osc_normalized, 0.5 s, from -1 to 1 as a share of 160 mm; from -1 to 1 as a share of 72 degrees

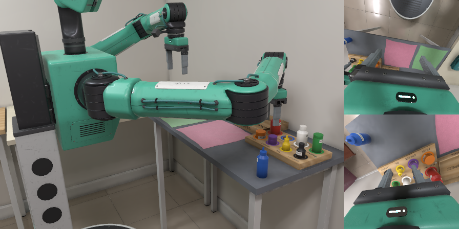R 650 -331 144, 1 -1 -100, 26 97 -1, 56. L 421 -48 317, 0 0 -100, 0 100 0, 110. Base. Camera -132 -1100 546, 42 84 -33, 89 -46 -5

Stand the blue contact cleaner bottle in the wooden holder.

[-0.555, -0.437, -0.013, 0.002, -0.005, -0.036, -0.02, 0.000, 0.000, 0.000, 0.000, 0.000, 0.000, -1.00, 0.000, 0.000, 0.000]
